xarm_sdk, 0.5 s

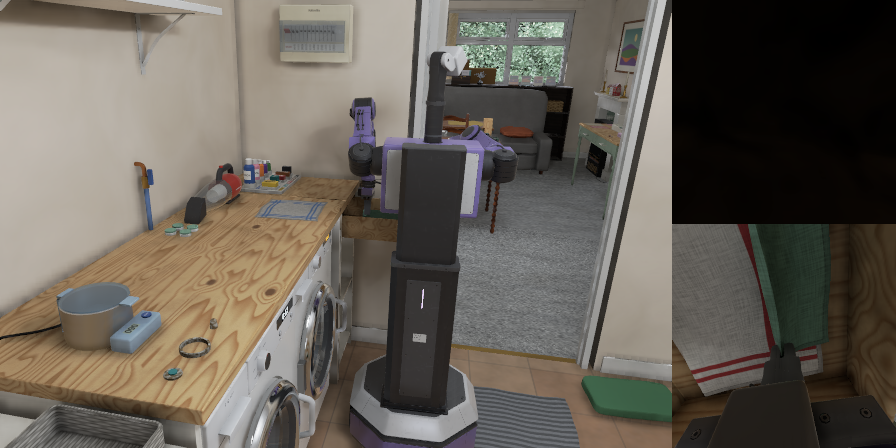R 492 75 793, 1 0 -100, 100 -5 1, 3. L 502 258 792, 0 0 -100, 100 -5 0, 3. Base. Camera -1712 65 1509, 93 14 -33, 16 -99 1
right.set_servo_cartesian([491.6, 74.6, 792.6, 179.6, 0.2, 87.0])
right.set_gripper_position(24)
left.set_servo_cartesian([501.9, 257.9, 791.9, 179.8, 0.1, 86.9])
left.set_gripper_position(24)
base.move(0.0, 0.0, 0.0)

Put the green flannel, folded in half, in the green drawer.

right.set_servo_cartesian([467.7, 75.6, 771.8, 179.6, 0.2, 87.0])
right.set_gripper_position(30)
left.set_servo_cartesian([479.2, 259.1, 771.5, 179.7, 0.1, 86.9])
left.set_gripper_position(30)
